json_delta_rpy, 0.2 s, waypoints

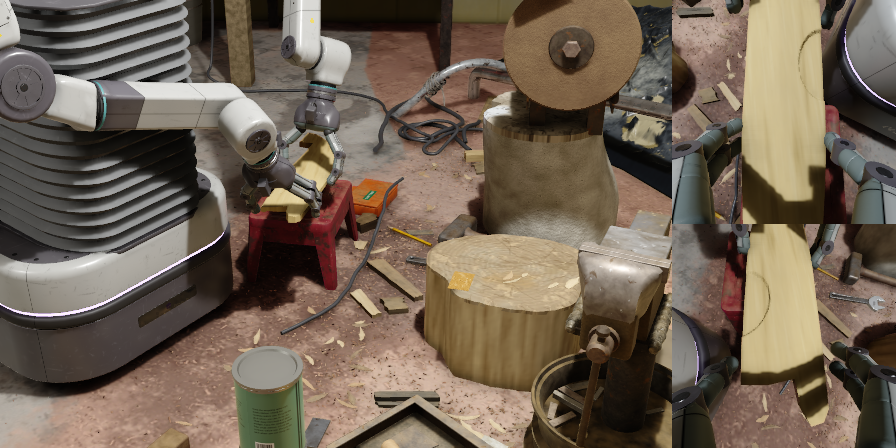R 331 228 233, -14 50 -86, 89 44 10, 101, tips 0 -59 146, 12 58 146, -12 58 146. L 264 375 228, 9 -43 -90, -92 -38 9, 84, tips 0 51 145, 12 -50 147, -12 -49 147. Camera 1337 -869 975, -56 69 -47, 79 62 -2

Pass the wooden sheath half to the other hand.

{"right": {"position": {"x": -3.1, "y": 12.5, "z": -21.6}, "rotation": {"roll": 0.0, "pitch": -0.1, "yaw": -0.1}, "grip": 0.72, "thumb": {"thumb_x": 0.0, "thumb_y": 5.3, "thumb_z": 0.0}, "index": {"index_x": 0.0, "index_y": -4.5, "index_z": 0.0}, "middle": {"middle_x": 0.0, "middle_y": -4.5, "middle_z": 0.0}}, "left": {"position": {"x": -0.2, "y": 0.0, "z": 0.4}, "grip": 0.55, "thumb": {"thumb_x": 0.0, "thumb_y": -13.2, "thumb_z": -0.1}, "index": {"index_x": 0.0, "index_y": 11.2, "index_z": -0.2}, "middle": {"middle_x": 0.0, "middle_y": 8.9, "middle_z": -0.3}}}
